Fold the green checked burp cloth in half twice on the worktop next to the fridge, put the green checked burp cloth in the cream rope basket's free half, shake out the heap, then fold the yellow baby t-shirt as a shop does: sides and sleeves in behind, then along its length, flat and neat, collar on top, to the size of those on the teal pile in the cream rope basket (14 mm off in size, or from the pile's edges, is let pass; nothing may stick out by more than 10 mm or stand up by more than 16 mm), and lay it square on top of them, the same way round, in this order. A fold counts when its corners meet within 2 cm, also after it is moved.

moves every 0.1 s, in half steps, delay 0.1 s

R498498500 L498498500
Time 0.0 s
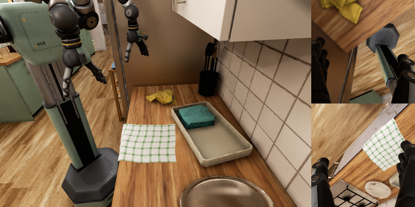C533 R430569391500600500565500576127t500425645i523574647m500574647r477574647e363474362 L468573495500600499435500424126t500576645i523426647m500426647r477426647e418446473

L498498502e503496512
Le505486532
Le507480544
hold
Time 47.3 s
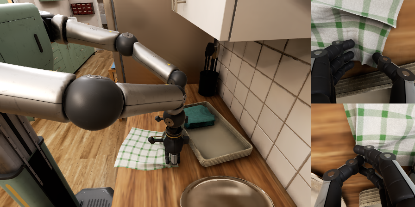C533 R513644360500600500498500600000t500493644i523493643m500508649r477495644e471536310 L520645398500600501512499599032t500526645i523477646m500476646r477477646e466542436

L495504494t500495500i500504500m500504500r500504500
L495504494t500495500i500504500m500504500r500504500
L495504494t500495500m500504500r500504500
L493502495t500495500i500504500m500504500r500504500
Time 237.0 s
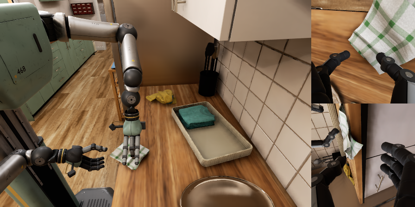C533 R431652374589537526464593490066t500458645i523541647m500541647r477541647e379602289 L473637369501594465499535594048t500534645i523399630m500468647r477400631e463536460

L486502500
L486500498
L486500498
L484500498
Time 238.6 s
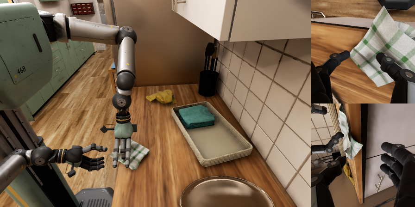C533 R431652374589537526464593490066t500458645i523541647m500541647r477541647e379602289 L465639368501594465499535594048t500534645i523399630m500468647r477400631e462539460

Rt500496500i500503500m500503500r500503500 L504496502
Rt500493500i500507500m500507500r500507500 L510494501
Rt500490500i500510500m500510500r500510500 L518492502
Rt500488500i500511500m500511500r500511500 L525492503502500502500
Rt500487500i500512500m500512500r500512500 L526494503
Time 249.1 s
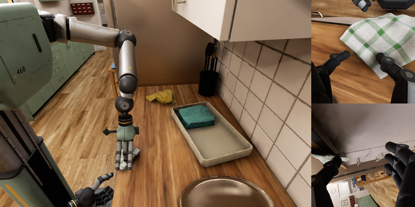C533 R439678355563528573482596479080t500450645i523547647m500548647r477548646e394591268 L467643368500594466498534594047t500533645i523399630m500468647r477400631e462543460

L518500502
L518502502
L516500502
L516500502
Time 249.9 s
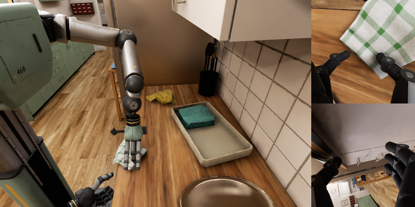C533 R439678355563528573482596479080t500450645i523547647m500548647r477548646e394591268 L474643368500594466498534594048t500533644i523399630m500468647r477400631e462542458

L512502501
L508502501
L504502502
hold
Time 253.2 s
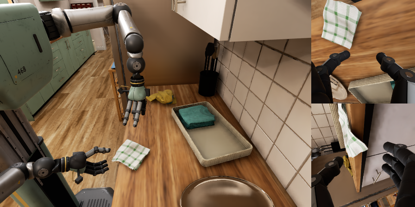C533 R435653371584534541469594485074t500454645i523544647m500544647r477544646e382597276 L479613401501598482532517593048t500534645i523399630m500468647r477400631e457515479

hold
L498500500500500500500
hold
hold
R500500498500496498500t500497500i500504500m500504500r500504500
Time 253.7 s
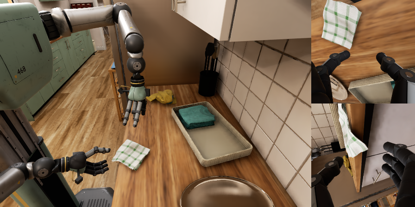C533 R435653371584534541469594485074t500454645i523544647m500544647r477544646e382597276 L479613401500598482532517593048t500534645i523399630m500468647r477400631e457515478

R504502496500494498500t500493500i500508500m500507500r500508500
R509504491500490498500t500490500i500511500m500510500r500511500
R513504489502486498500t500488500i500512500m500511500r500512500
R517506486502484498500t500490500i500509500m500509500r500509500
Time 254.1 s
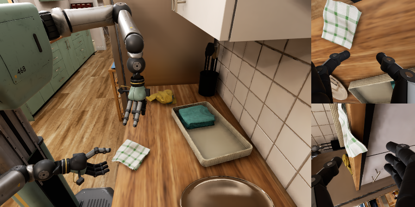C533 R436654370583533545471594484084t500449645i523551647m500550647r477551647e384596274 L479613401500598482532517593048t500534645i523399630m500468647r477400631e457515478

R517508486502482498500
R516510484502480498500
R518508482502480498500
R518508482502480498500
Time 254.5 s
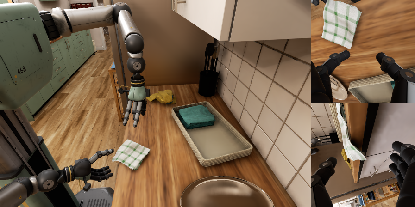C533 R440655367577531556475595482101t500440645i523559647m500559647r477559647e390591266 L479613401500598482532517593048t500534645i523399630m500468647r477400631e457515478

R518508484502480496500
R517508488502482496500
R513506491502486498500
R509504493502488498500
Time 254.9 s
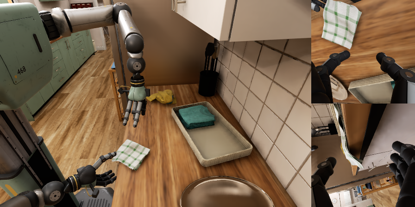C533 R444657364569529566480596480102t500439645i523559647m500559647r477559647e397586261 L479613401500598482532517593048t500534645i523399630m500468647r477400631e457515478

R503502494
R500498498500496500500
R498498500
R498498500500500500500
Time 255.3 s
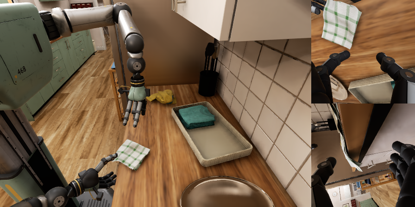C533 R446658362565527571482596480103t500439645i523559647m500559647r477559647e399584259 L479613401500598482532517593048t500534645i523399630m500468647r477400631e457515479

hold
R498500502t500503500i500499500m500499500r500498500
R496500504500502500500t500507500i500495500m500496500r500495500 L498500498
R492500505t500510500i500492500m500492500r500492500 L498500496500498500500
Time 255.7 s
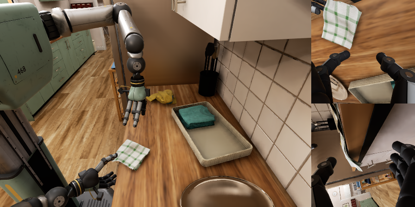C533 R446658362565527571482596480101t500440645i523559647m500559647r477558647e399584259 L479613401500598482532517593048t500534645i523399630m500468647r477400631e457515479

R489500507500504500500t500510500i500490500m500490500r500490500 L497502492498498500500
R489500507500508500500t500508500i500489500m500489500r500489500 L497504490498498500500
R487502511500510500500i500488500m500489500r500488500 L495506487498496500500
R483502514500510500500t500505500i500488500m500489500r500488500 L496508484498494500500
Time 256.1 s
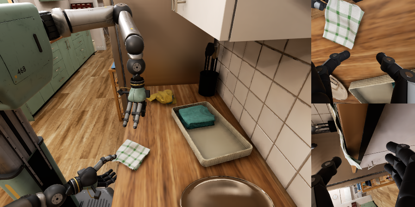C533 R444658364568528568480596480080t500450645i523547647m500547647r477547647e397586261 L479614399500598481530518594048t500534645i523399630m500468647r477400631e457516478

R484500516500512500500t500506500i500488500m500489500r500488500 L496508482496494502500
R486500516498512500500t500507500i500488500m500488500r500488500 L496508482496494502500
R486500518498512500500t500508500i500489500m500488500r500490500 L496508482498494500500
R488500517500514500500t500509500i500495500m500495500r500495500 L496508480498494500500
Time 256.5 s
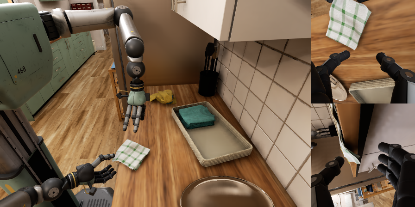C533 R441659367573528562479596481061t500456645i523534647m500534647r477533647e393590266 L478616395500598479526520594048t500534645i523399630m500468647r477400631e458519476

R490500517500514500500t500510500i500496500m500495500r500496500 L496508480496494500500
R492500519500512502500t500511500 L496510480496494500500
R494498519500512502500t500501500i500497500 L496510480496494502500
R496498519500514500500t500500499r500498500 L496510480
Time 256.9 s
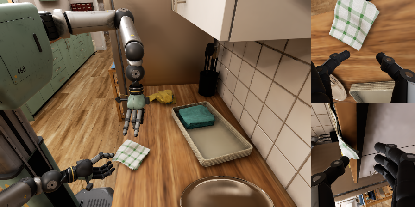C533 R440659371579529554476596484045t500466645i523529647m500528647r477528647e388595272 L478618391500597477521522595048t500534645i523399630m500468647r477400631e459521474

R500494520498514500500t500503500i500499500r500499500e490518535 L496508482498496500500
R500490522498514502500t500503500 L496508482496494500500
R502484522500514502500t500503500 L496508480496494500500
R502482522500514500500t500502500 L494510481496494502500
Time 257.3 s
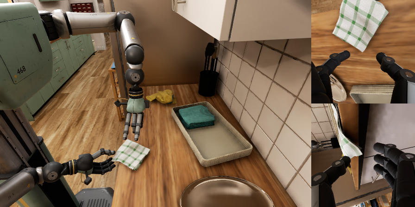C533 R440658375584530546474595486043t500467645i523527647m500528647r477527647e385598279 L478620386500597475518525595048t500534645i523399630m500468647r477400631e460524471

R502482516500512500500t500503500 L494510481498494502500
R501482508498510502500 L496508480498494500500
R500480502 L498508480496494500500
R500478502500502500500 L496510480496494500500
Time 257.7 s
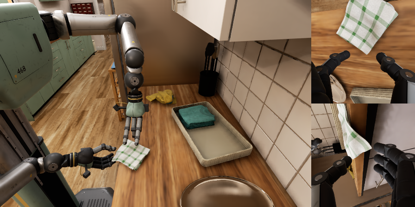C533 R441654378587531539471595487041t500470645i523527647m500528647r477527647e382601284 L477623382500596473513527595048t500534645i523399630m500468647r477400631e461526469

R498480500 L496510480496494500500
R498480500 L496508480496494502500
R498484500 L496508480498494502500
R498486500 L496508480498494500500e505504487
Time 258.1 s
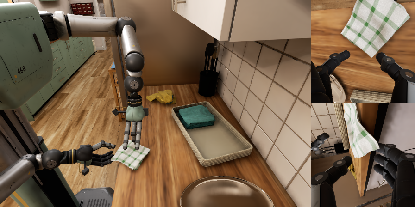C533 R441650378587531538471595487040t500470645i523527647m500528647r477527647e382600283 L477625378500596470508530595048t500534645i523399630m500468647r477400631e462530467

R500490500 L496508480496494500500
R502494502 L496508480496494500500
R506496503 L494510483498494502500
R510496503 L496508482498494502500
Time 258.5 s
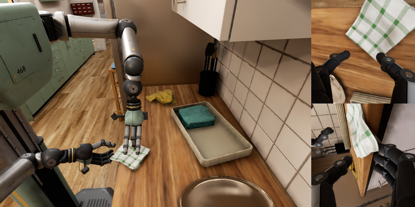C533 R441648378587531538471595487040t500470645i523527647m500528647r477527647e382600283 L476627373500595468504532595048t500534645i523399630m500468647r477400631e463531464

R514498502 L496508480496496500500
R514498500 L496508482496496500500
R510498501 L497506486498496500500
R508498501 L497504490498496500500
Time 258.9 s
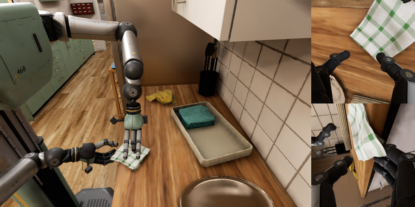C533 R445648379587531539472595487040t500470645i523527647m500528647r477527647e384600283 L476629370500594467500533594048t500534645i523399630m500468647r477400631e463534462

R506498501 L497502492
R504498502 L498502496
L498500498
hold
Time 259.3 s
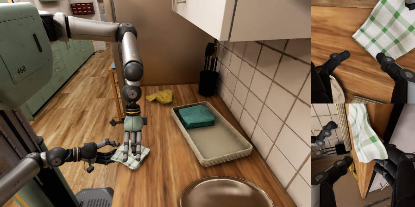C533 R446648379587531538471595487040t500470645i523527647m500528647r477527647e385600283 L476630368501594466498534594048t500534645i523399630m500468647r477400631e463535461

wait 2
R500500500
R504500500
hold
R502498500
R502498502
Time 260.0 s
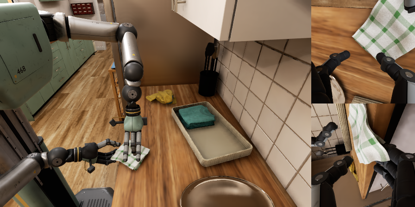C533 R447648379587531538471595487040t500470645i523527647m500528647r477527647e385600283 L476630368501594466499534594048t500534645i523399630m500468647r477400631e463536460

R504498502
R504498500
R498500500
R498500500
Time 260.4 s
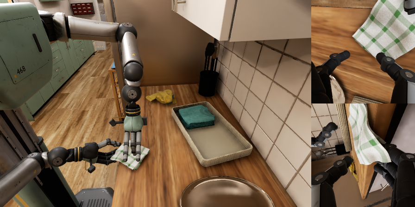C533 R447648379587531538471595487040t500470645i523528647m500528647r477527647e386600283 L476630368501594466499534594048t500534645i523399630m500468647r477400631e463536460

hold
Ri500501500
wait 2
R500498500 L494498503500498500500
L490500505500496500500
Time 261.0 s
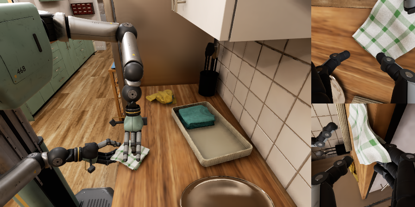C533 R447648379587531538471595487040t500470645i523528647m500528647r477527647e385600283 L476630368501594466499534594048t500534645i523399630m500468647r477400631e463536460

L485502510500494500500
L481502512500492500500
L479506514500490500500
L477512515500488500500
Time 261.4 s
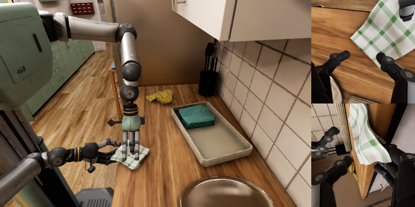C533 R447648379587531538471595487040t500470645i523528647m500528647r477527647e386600283 L473630370502594466494534594048t500534645i523399630m500468647r477400631e462536463

L477516513500488500500
R500500500 L479518510500488500500
Ri500499500 L483520506500488500500
L484524504500490500500
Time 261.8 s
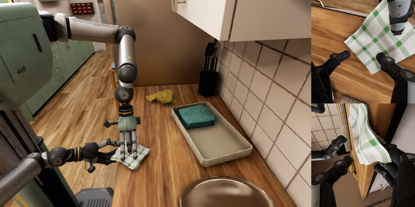C533 R447648379587531538471595487040t500470645i523528647m500528647r477527647e386600283 L469634373505594466486534593048t500534645i523399630m500468647r477400631e460540466

L488528503
L492528503
L496522500
L498514500
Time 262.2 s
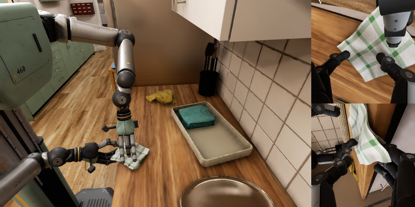C533 R447648379587531538471595487040t500470645i523528646m500528647r477527647e386600283 L467640373506594467482534592048t500534645i523399630m500468647r477400631e459544466

hold
hold
hold
hold
hold
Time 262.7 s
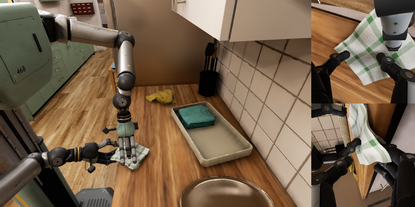C533 R447648379587531538471595487040t500470645i523528646m500528647r477527647e386600283 L467642373507594467482534592048t500534645i523399630m500468647r477400631e459545466

L498500500
hold
L498502498
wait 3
L500500500
L502502502t500499499
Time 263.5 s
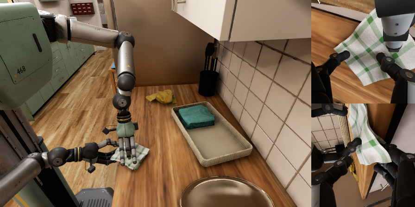C533 R447648379587531538471595487040t500470645i523528646m500528647r477527647e386600283 L467642373507594467482534592048t500534645i523399630m500468647r477400631e459546466

L504502504
L504500504
L506500503
Lt500501500
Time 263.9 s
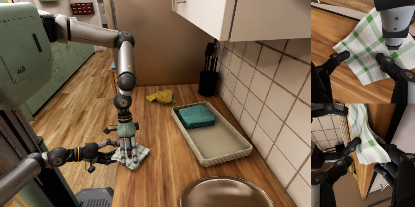C533 R447648379587531538471595487040t500470645i523528646m500528647r477527647e386600283 L467643374506594467482534592047t500532645i523399630m500468647r477400631e459546466

L504500502
L504500504
L504502504
L504502504t500502501
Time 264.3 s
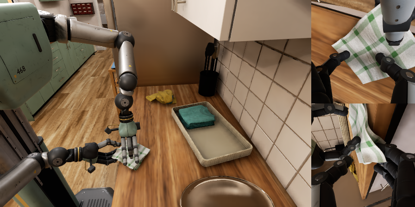C533 R447648379587531538471595487040t500470645i523528646m500528647r477527647e386600283 L469643374507594467482534592047t500532644i523399630m500468647r477400631e458545466

L504500504
Lt500503501
L502502502
Lt500503501
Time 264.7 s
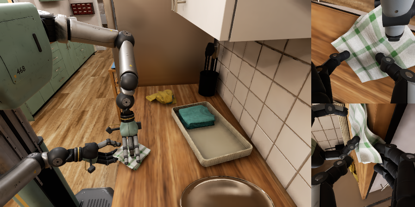C533 R447648379587531538471595487040t500470645i523528646m500528647r477527647e386600283 L470643375506594467482534592046t500532645i523399630m500468647r477400631e458545467

hold
Lt500504501
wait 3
Ri500500501 L502502502t500505501
L504502502
L506502501
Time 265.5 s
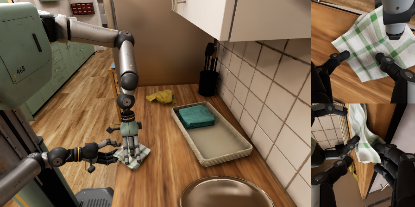C533 R447648379587531538471595487040t500470645i523528647m500528647r477527647e386600283 L470643375506594467482534592047t500533645i523399630m500468647r477400631e458545467

L504502502
L504502502
L504502502
hold
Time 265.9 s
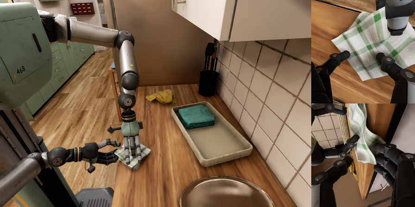C533 R447648379587531538471595487040t500470645i523528647m500528647r477527647e386600283 L472642375506594467482534592048t500534645i523399630m500468647r477400631e459545466

hold
Ri500500499
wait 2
Lt500503500
Rt500499500i500501501m500501500r500501500
R496500500t500496500i500505501m500504500r500505500
R492500501t500492500i500509501m500508500r500508500
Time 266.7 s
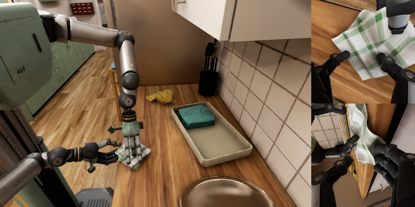C533 R447648379587531538471595487041t500470645i523528646m500528647r477528647e386600283 L472642375507594467482534592049t500534645i523399630m500468647r477400631e459545466

R486502500t500489500i500514500m500511500r500511500
R480504498500498498500t500488500i500513500m500512500r500512500
R475506497t500489500m500510500r500510500
R474510497
